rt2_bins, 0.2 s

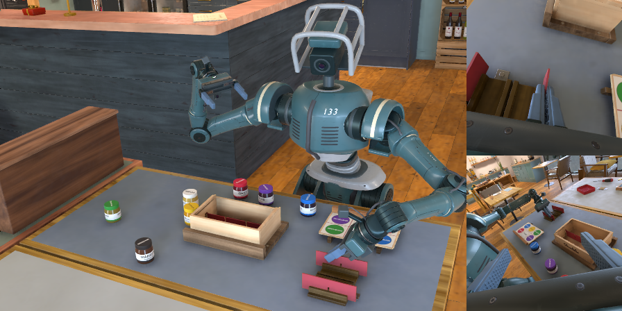R 289 -225 330, 35 88 -33, 92 -39 -7, 110. L 514 287 46, 15 -68 -72, -98 -21 0, 2. Base. Camera 1530 837 840, -70 -59 -40, -63 78 -5

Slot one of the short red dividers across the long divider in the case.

0 128 128 128 128 128 128 0 128 128 139 128 128 128 255 128 128 128
